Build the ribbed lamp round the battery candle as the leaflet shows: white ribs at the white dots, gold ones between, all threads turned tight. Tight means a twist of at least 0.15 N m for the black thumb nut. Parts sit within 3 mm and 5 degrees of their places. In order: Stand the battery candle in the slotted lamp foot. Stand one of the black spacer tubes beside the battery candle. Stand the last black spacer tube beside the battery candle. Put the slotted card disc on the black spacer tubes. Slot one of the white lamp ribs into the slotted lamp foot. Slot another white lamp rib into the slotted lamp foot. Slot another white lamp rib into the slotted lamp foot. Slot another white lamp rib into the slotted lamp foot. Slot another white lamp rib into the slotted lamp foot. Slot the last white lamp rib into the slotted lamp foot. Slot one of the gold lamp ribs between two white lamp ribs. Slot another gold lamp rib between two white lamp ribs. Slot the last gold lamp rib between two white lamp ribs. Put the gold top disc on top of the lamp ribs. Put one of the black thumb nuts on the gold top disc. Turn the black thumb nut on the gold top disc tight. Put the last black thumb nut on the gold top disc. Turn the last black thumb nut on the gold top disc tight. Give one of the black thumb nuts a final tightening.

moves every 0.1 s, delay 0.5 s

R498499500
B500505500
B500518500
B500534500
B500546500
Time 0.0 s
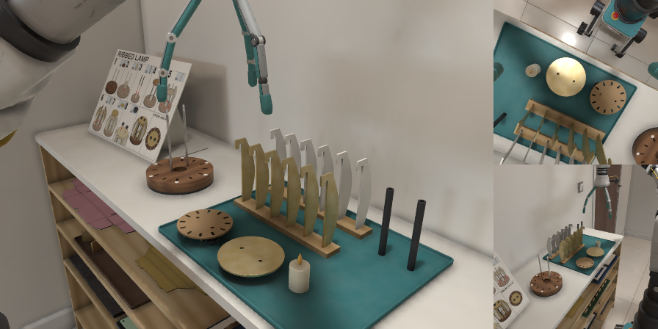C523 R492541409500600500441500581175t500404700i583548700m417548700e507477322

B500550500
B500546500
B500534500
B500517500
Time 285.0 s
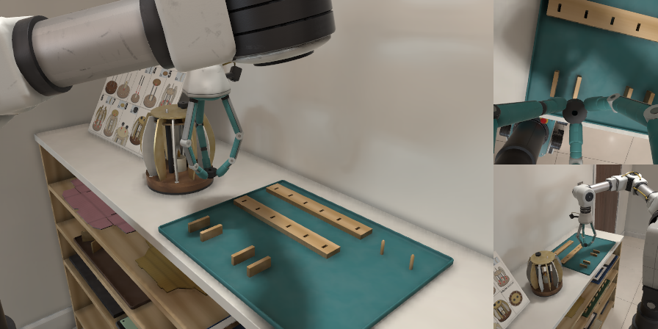C523 R479583441500600499555500417021t500482699i514508699m486509699e504505357

R470476559500434500500e483497560
R469476560501436500500e479496559
R469476560501438500500
R471478556501444500500
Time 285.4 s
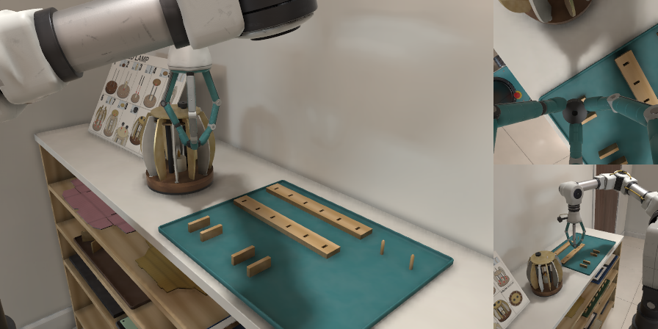C523 R470575460500600499598500480021t500482699i514508699m486509699e502502378

R474480551501452500500
R478486542501463500500
R483492531501474500500i491495496m508494497
R489500520501483500500
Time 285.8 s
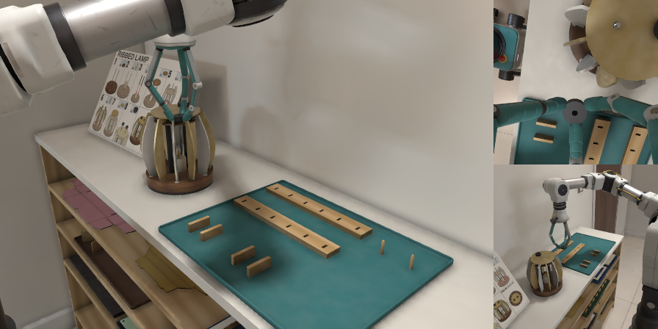C523 R460567481499600499585501553021t500482699i514508699m486509699e494500400

R494509510
R497512504
R498509501
R498504500
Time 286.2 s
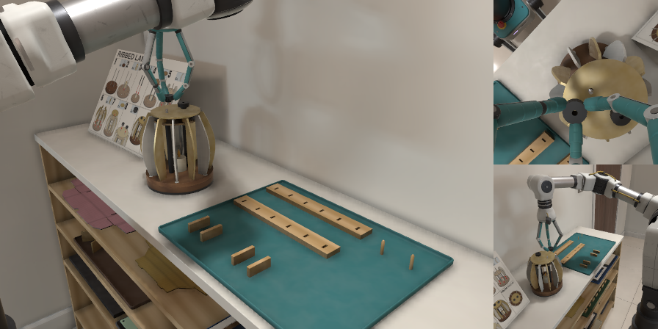C523 R452562496499600499550501586021t500482699i514508699m486508699e486500415

hold
hold
hold
hold
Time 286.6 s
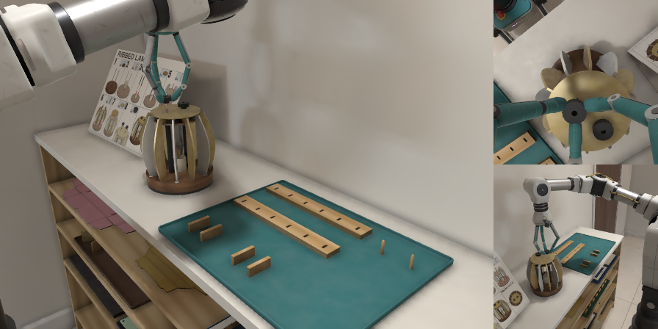C523 R451565499499600500543501590021t500482699i514509698m485508699e485502417

R498501501
R499503502
R499505502i492494498
R499506502
R498507501
R498507500
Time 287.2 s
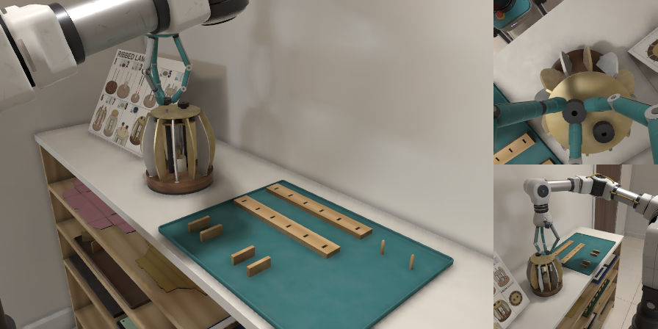C523 R451566499499600500544500590021t500482699i514509698m485508699e485502417

R498506500
hold
hold
hold
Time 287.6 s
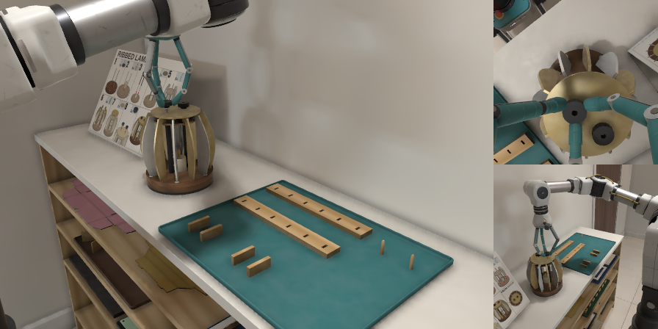C523 R451568499499600500544500590021t500482699i514508699m485508699e485504417

R499499500500513500500
R499499500500529500500t500510497i487491495m514492495
R499499500499548500500t500512497i485491494m515491494
R499499500499561500500t500512496m515490494e498491499
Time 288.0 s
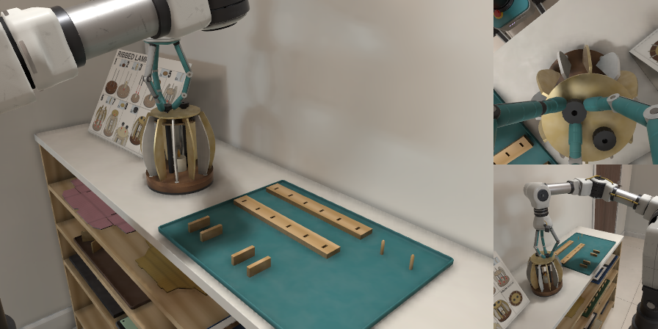C523 R451570499499600500544500590021t500482699i514508699m485508699e485505417

R499499500499568500500i484491493
R499499500500571500500m514489494
R499499500500572499500
R498499500500573500500
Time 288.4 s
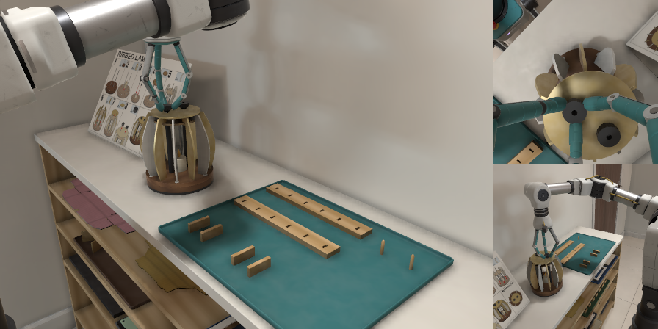C523 R451570499499600500567501574020t500482699i514508699m487509699e485504417

R498499500500573500500
R498499499500573500500e497488498
R498499499499573500500
R498499500499573500500
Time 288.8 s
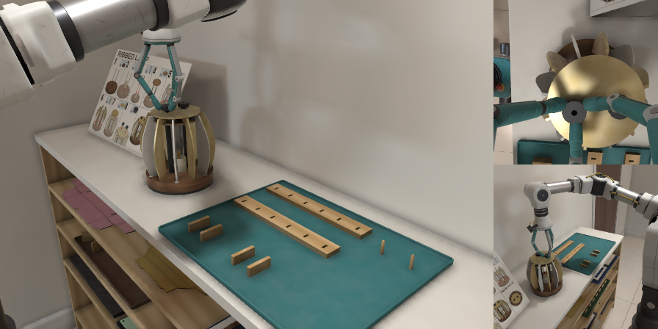C523 R451570499499600500600501502020t500482699i513507699m486508699e485500416

R498499500499573500500
R497499500500573500500e495487499
R497499500500573500500
R497499500500573500500
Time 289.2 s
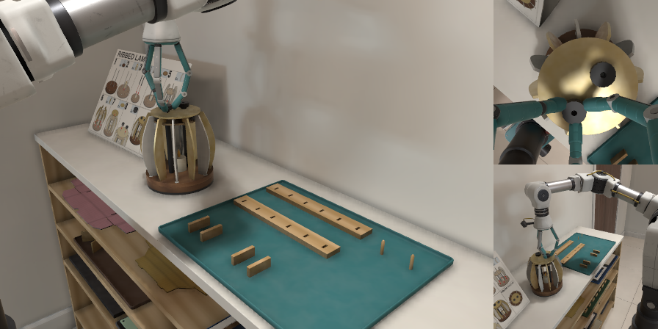C523 R451570499499600500567500426020t500482698i513508699m486508699e484496416

R498499501499573500500
R498499501499573500500e492485500
R498499501499573500500
R498499501499573500500
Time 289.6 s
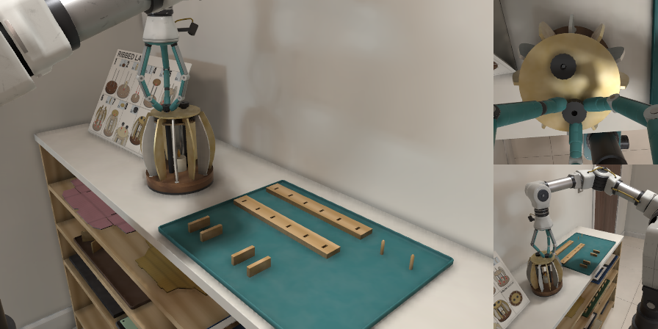C523 R451570499499600500487500401020t500482698i514508699m486508699e482492415

R498499501500574500500
R498499501500574500500m514488494
R498499501499573500500e488482499
R498499501499571500500
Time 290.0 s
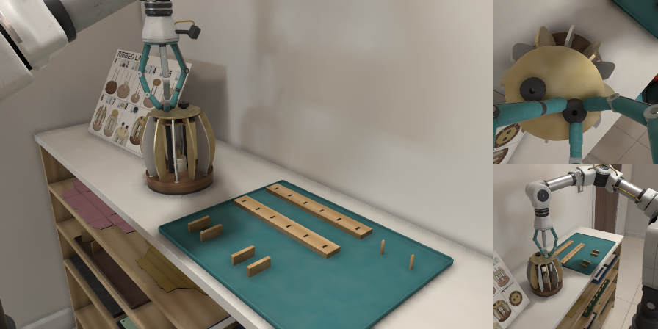C523 R451570499499600500416499445020t500482698i514508699m486508699e480487415

R498499501499562500500
R499499500500551500500
R499499500500532500500i486492495
R499499500500516500500
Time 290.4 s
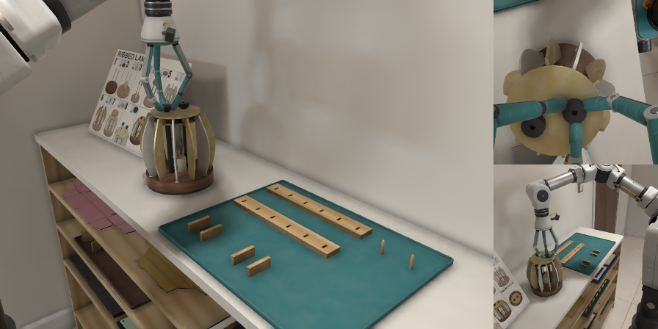C523 R451570499499600500404499528020t500482698i514508699m486508699e476481415

hold
hold
hold
R498499500500498499500t500509498i489493496m511492496
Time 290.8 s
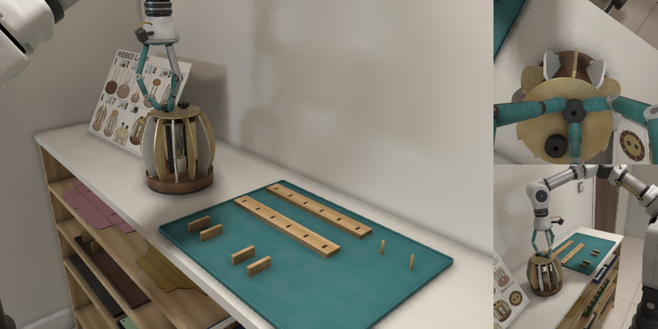C523 R451570499499600500439500580020t500482698i513508698m486507699e472476415

R498498500500495499500t500503499i496498499m504497499
R498498500500489499500t500499500i501500500m499500500
R499499500500481499500t500499500i501501500m499501500
R499499500500467500500t500498500i502501500m499501500
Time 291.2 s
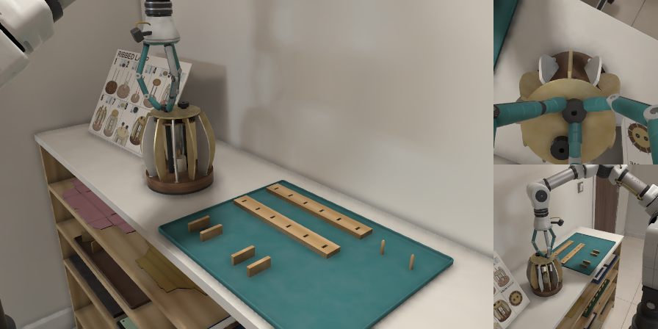C523 R451570499499600500443500582020t500482698i513508699m486507699e472476415

R499499499500454500500t500498500i502500500m499501500
R499499499500443500500t500498500m498501500
R499499500500436500500t500499500
R499499500500433500500i503502500m498502500
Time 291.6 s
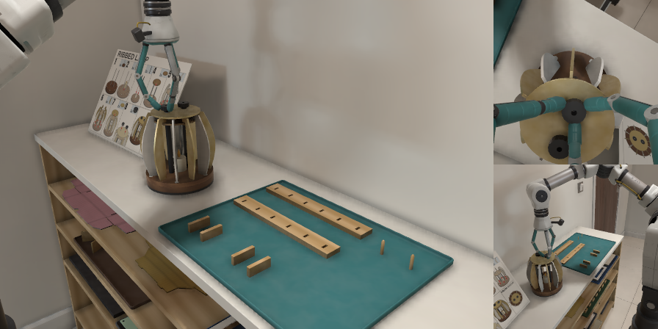C523 R451570499500600500434500575024t500480699i515509699m484508699e472476415

R498499500500432499500m498502500
R498499500500431499500
R498499500500431499500t500499500i501501500e507514502
R499499500500431500500m499501500
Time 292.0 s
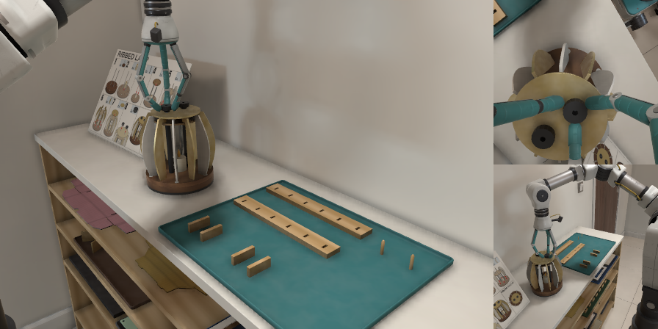C523 R451570499500600500403500524028t500478699i517509699m482509699e476481414

R499500500499431500500i501500500
R499499500500431500500
R498500500500431499500
R499499501500431499500
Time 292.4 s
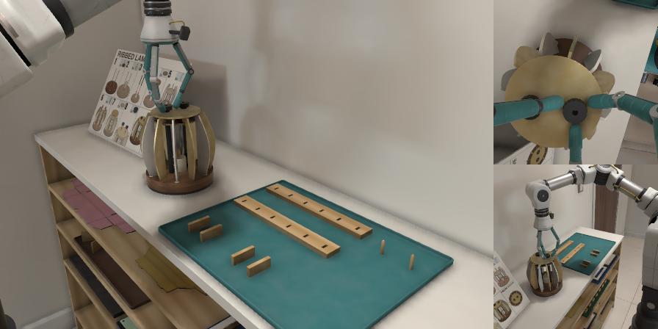C523 R451570499500600500416500446032t500478699i519511699m480511699e480487415

R498499500500431499500
R498499501500431500500e504511501
R498500500500431500500
R499499500500431500500
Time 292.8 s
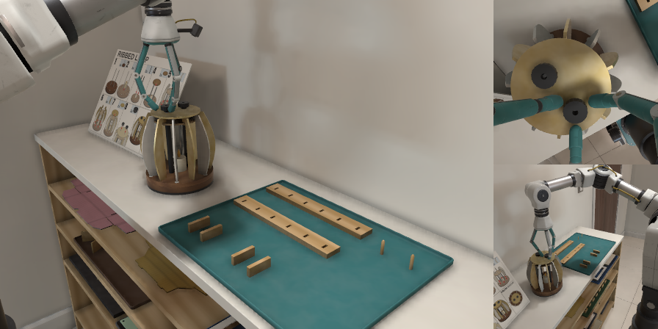C523 R451570499500600500482500402034t500477699i520511699m480512699e482492415

R499499500500431499500
R499499500500431499500
R498499500500431499500
R498499500499431500500
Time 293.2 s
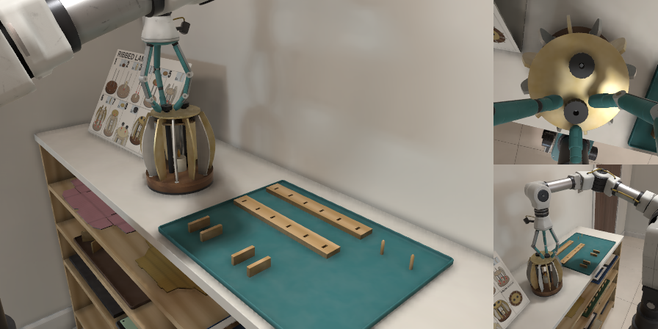C523 R451570499500600500559500419034t500477699i520511699m480512699e483496416

R498499500499431500500
R499499501499432500500e501508502
R498500500500431500500
R498499500500431500500
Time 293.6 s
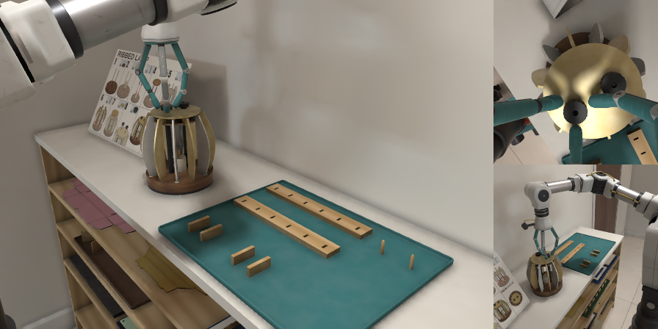C523 R451570499500600500599500488034t500477699i520511699m480512699e485500416

R498499500500433500500
R499499500500442499500
R499500500500455499500
R498499500500472499500
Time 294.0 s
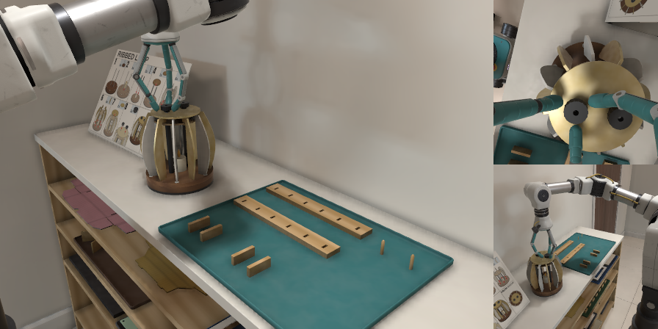C523 R451570499500600500577500564034t500477699i520511699m480512699e485503417

R498499500500486500500
hold
hold
R499499501
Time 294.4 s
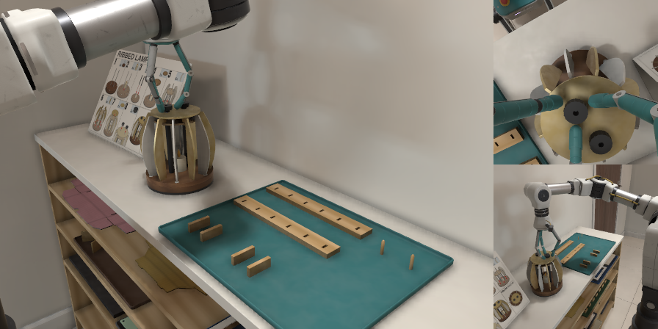C523 R451570499500600500518500598034t500477699i520511699m480512699e486505417

hold
hold
R499499500500502500500t500503500i496498500m504498500
R499499500500504500500
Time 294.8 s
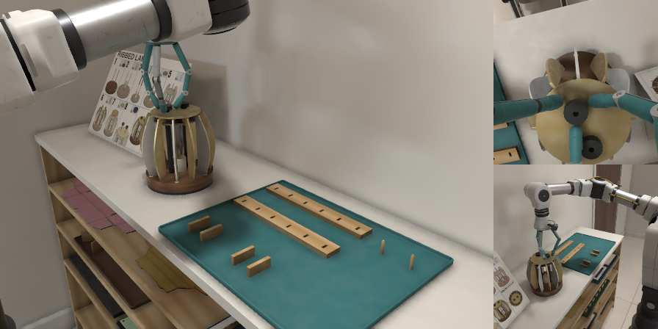C523 R451570499500600500505500600034t500477699i520511699m480512699e486506417

R499499500500507500500t500503500i496498500
R499499500500511499500t500503500i496498500m504498500
R498499501500521499500t500503500m503498500
R498499501500533500500t500503501i500501500
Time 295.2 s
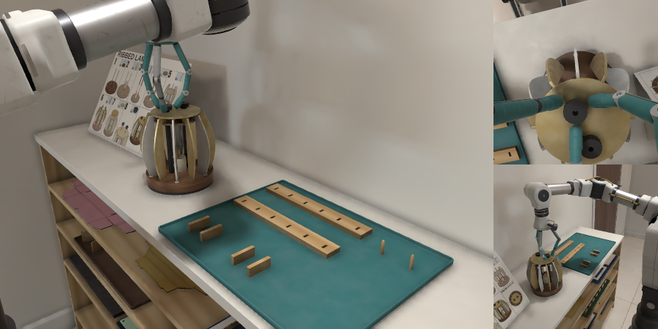C523 R451570499500600500506500600032t500478699i520511699m480511699e486506417

R498500500500548500500t500501500i496498499m503498499e499494499
R499500500500561500500t500506498i490495497m509493497
R498500500500568500500
R498499500500572500500t500508497i489494496m509492496
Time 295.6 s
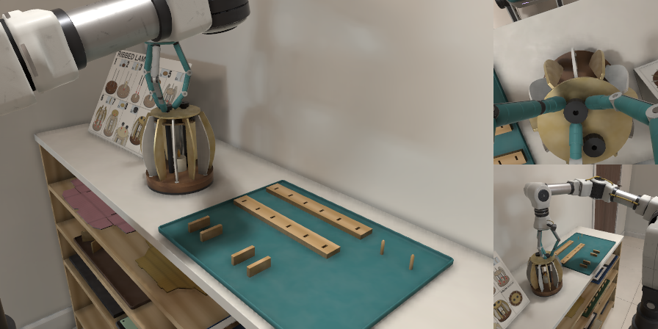C523 R451570499500600500519500598024t500482699i516509700m485509699e486505417

R498499500500573500500t500509497i489493495m511491495e498492499
R498499500501573500500t500510497i487492495m512490495
R498499500501573500500t500512496i486491494m514489494
R498499500501573500500i485490494m515489494e497489499
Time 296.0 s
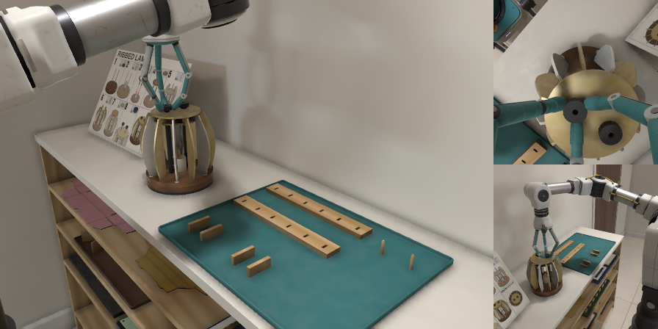C523 R451570499500600500574500567021t500482699i514509699m486509699e485503417

R498499501500573500500
R498499501500573500500m514488494
R498499501500574500500
R498499501501574500500e496487498
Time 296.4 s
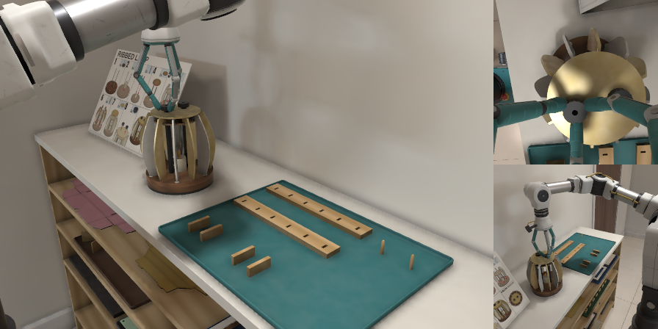C523 R451570499500600500599500488020t500483699i514508699m487509699e484500416

R498499501501573500500
R498499501501573500500
R499499501500573500500
R499499501500574500500
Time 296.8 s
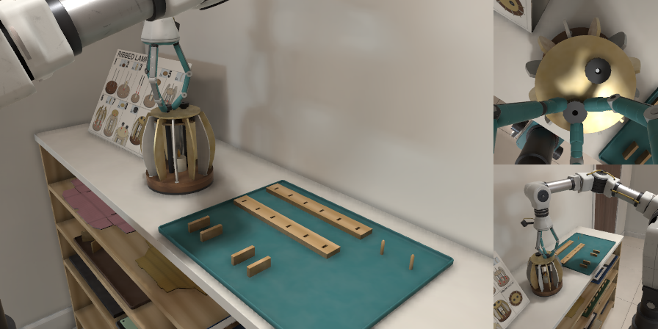C523 R451570499500600499555499416020t500483698i513509699m486509699e483496416

R499499501500574500500
R499499501500573500500e492484499
R499499501500573500500
R499499501500573500500
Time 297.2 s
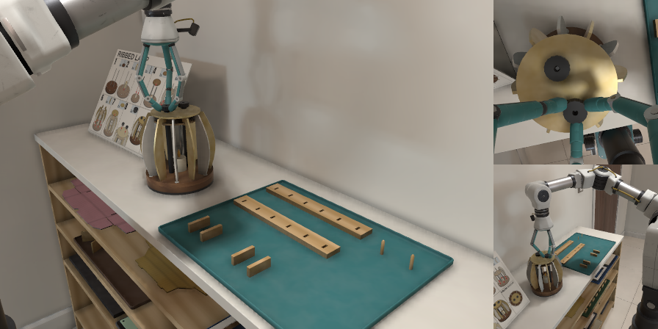C523 R451570499500600500472500404020t500483698i514509699m487509699e482491415

R499499501500574500500
R499499500500573500500i486490494m513487494
R499499500500573500500
R499499500500571500500
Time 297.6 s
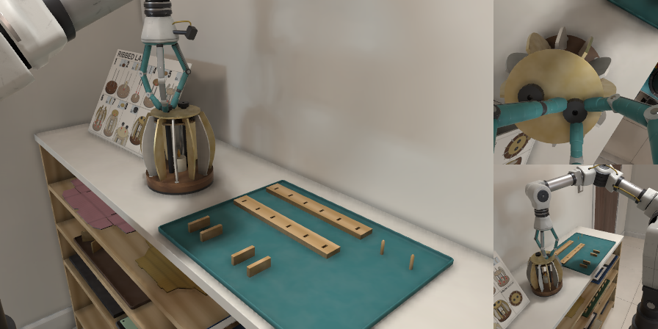C523 R451570499500600500409500459020t500483698i514509699m487509699e479486415

R499499500500563500500e487483500
R499499500500551500500
R499499499500532500500
R499499499500516500500t500511497i488491496m512488495
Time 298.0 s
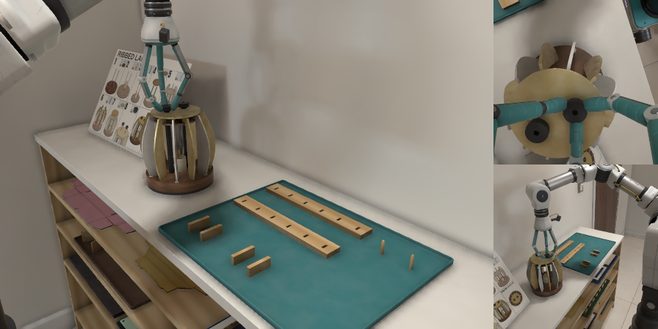C523 R451570499500600500410500543020t500483698i514508699m486508699e476481415

Rt500508497i492493497m508491496
Rt500509498i491492497m509490496
Rt500510497i489491496m511489495
Rt500512496i487490494m513488494
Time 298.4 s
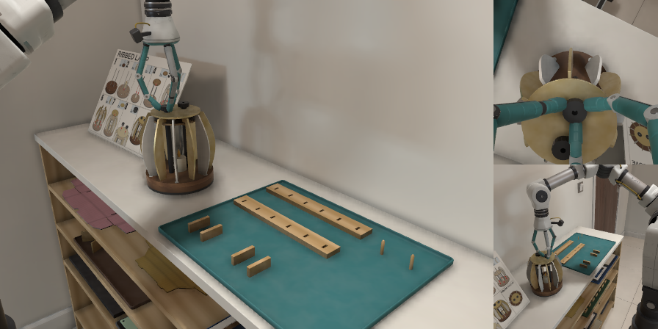C523 R451570499500600500453500588020t500482698i513508699m486508699e472475415

Rt500506498i493495497m506494497
R498499500499497499500t500499500i500501500m499500500
R498499500499492499500i501501500m499500500
R498499500500485500500t500498500i502500500m499500500
R499499499500474500500t500498500i502500500m498501500
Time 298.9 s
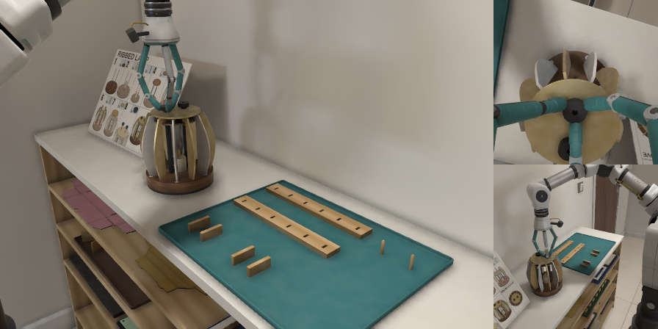C523 R451570499500600500457500590020t500482698i514508699m486508699e471475414

R499499499500460500500t500497500i503501500
R498499499500447500500t500498500m498501500
R498499500500437500500t500501500i502501500m498501500
R499499500500432500500t500500501i502501500m498501500
R499500500500430499500i502501500m498501500
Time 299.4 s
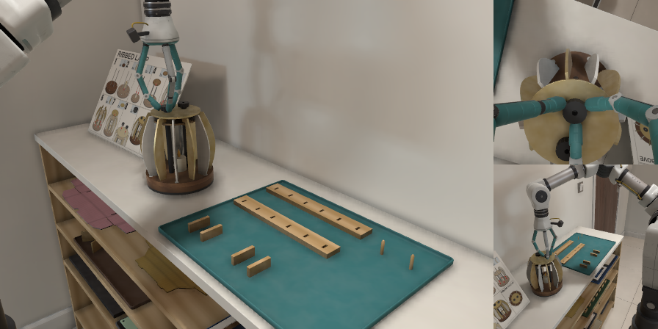C523 R451570499500600500447500585025t500480699i516510699m484509699e472476415

R498499500500429499500t500498500
R498499501499429499500t500499500
R499499500499429500500t500499500
R499499501499429500500e507516502
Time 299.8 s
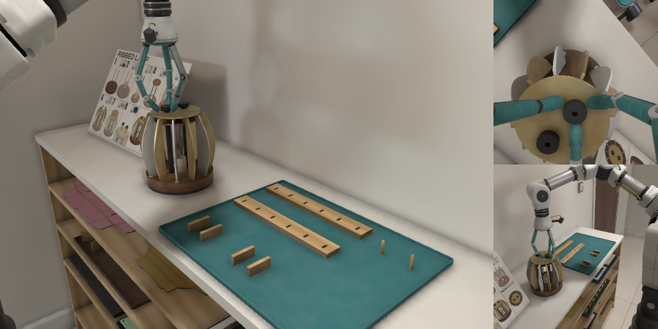C523 R451570499500600500407500538029t500479699i518511699m482511699e476481414

R499499500500429500500
R498499500500429500500
R498499500500429500500
R498500500500429500500
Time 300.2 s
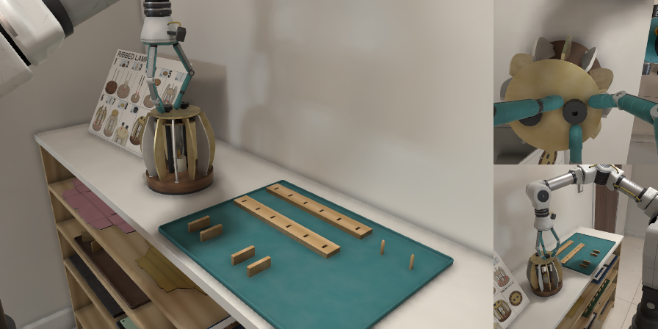C523 R451570499500600500410500457033t500477699i520512699m480511699e480488415

R499500500500429500500e504511502
R498499500500429499500
R498499500500429499500
R498499501500428500500
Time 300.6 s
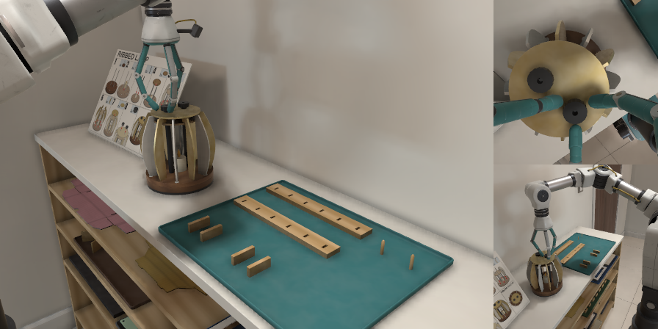C523 R451570499500600500472500404033t500477699i520512699m480511699e482493416

R499500500499429500500
R499499501500429500500
R498499500500429500500
R498499500500429500500
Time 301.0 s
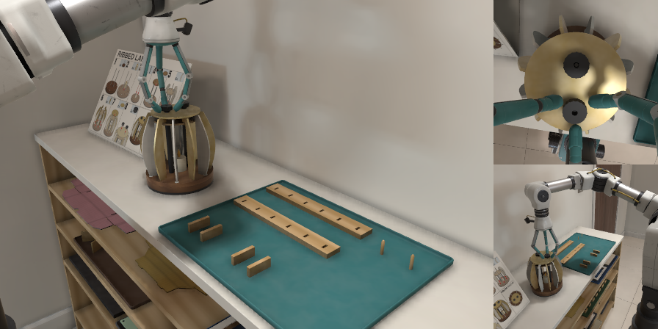C523 R451570499500600500553500415033t500477699i520512699m480511699e483496416

R499499500500429500500
R499500500499429500500e501508502
R499499500499428500500
R498499500500428499500
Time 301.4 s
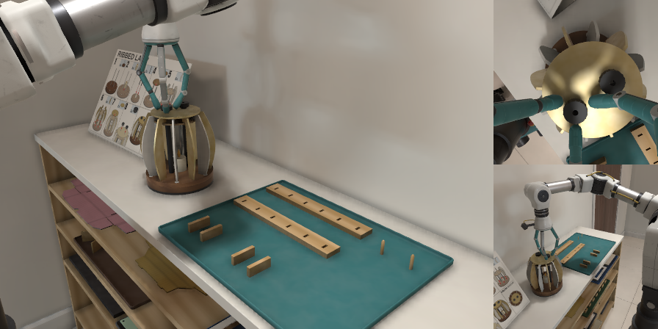C523 R451570499500600500599500483033t500477699i520512699m480511699e485500416

R498499500500435500500
R498499500500446500500
R499499500500463500500
R499499501500480499500
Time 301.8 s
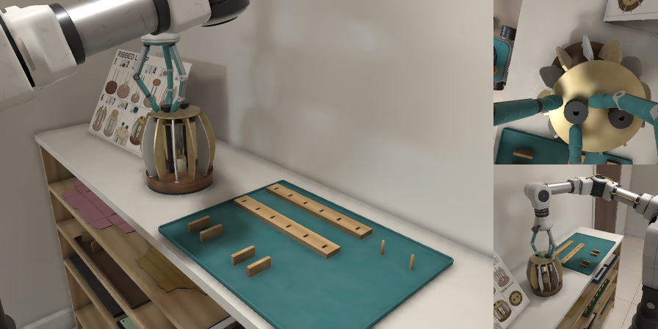C523 R451570499500600500579500562033t500477699i520512699m480511699e485503417

hold
hold
R498499500500499500500
hold
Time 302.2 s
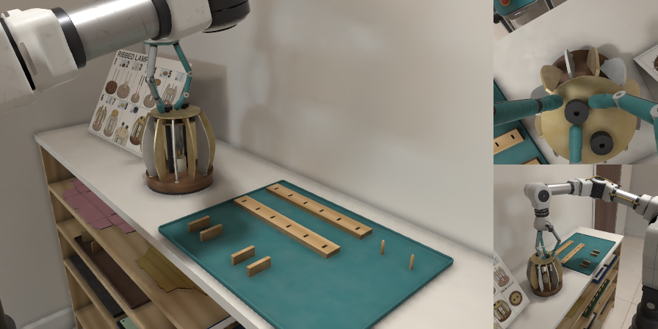C523 R451570499500600500517500598033t500477699i520512699m480511699e486506417

hold
R498499500500502500500t500502500i498499500m502499500
R498499500500504500500t500505500i496498500m504498500
R498499501500507500500
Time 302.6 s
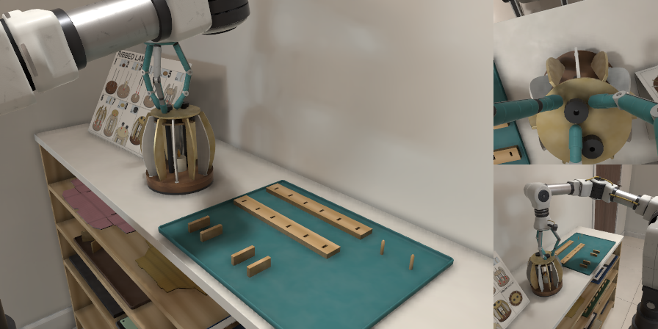C523 R451570499501600500506500600033t500477699i520512699m480511699e486506417

R498499501500511500500t500505500i496498500m504498500
R498500501500521500500t500501500i500499500m501500500
R498500500500533500500t500505498i494496498m506496498
R498499500500548500500t500509497i488494496m511493496e499492498
